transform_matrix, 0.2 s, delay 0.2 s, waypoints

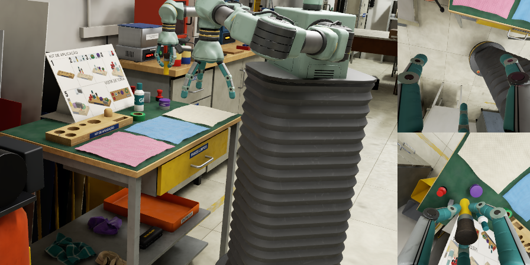R 388 -631 1000, 1 1 -100, 52 85 1, 18, tips 0 -14 146, 16 10 146, -16 9 146. L 411 174 1067, 0 0 -100, 0 -100 0, 142, tips 0 82 147, 71 -41 147, -71 -41 147. Base. Camera 765 1510 1382, -24 -92 -31, -97 23 6
right matrix: -0.851 0.525 0.007 0.388 0.525 0.851 0.006 -0.631 -0.003 0.008 -1.000 1.000; gripper: 0.018; thumb: 0.000 -0.014 0.146; index: 0.016 0.010 0.146; middle: -0.016 0.009 0.146
left matrix: 1.000 0.000 0.003 0.411 0.000 -1.000 0.002 0.174 0.003 -0.002 -1.000 1.067; gripper: 0.142; thumb: 0.000 0.082 0.147; index: 0.071 -0.041 0.147; middle: -0.071 -0.041 0.147
base: 0.000 0.000 0.000

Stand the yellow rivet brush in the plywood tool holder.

right matrix: -0.851 0.525 0.001 0.396 0.525 0.851 0.001 -0.630 0.000 0.002 -1.000 0.999; gripper: 0.004; thumb: 0.000 -0.005 0.141; index: 0.003 0.003 0.140; middle: -0.003 0.002 0.140
left matrix: 1.000 0.001 -0.001 0.419 0.001 -1.000 -0.001 0.176 -0.001 0.001 -1.000 1.064
base: 0.069 0.015 0.195
